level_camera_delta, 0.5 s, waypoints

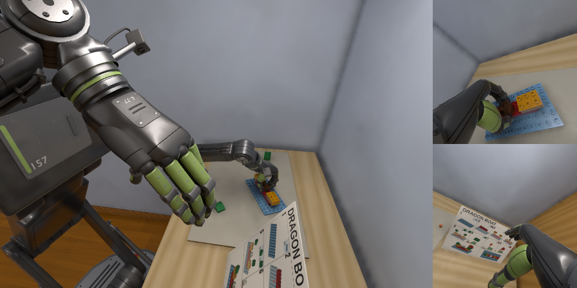R -66 210 216, 0 100 0, 91 0 -41, 96, tips 15 -12 123, 21 106 124, 4 106 125, -13 107 122, -28 104 102. L 189 599 621, 1 100 -1, -88 1 -47, 23, tips 14 -27 124, 23 -66 125, 5 -65 125, -10 -42 56, -22 -41 51. Base. Camera 648, -1 54 84, 100 1 0

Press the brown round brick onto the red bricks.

R503501501500500500500 L500501499500500502488t500501500i500499500m500499500r500501500l500500500 B500500500
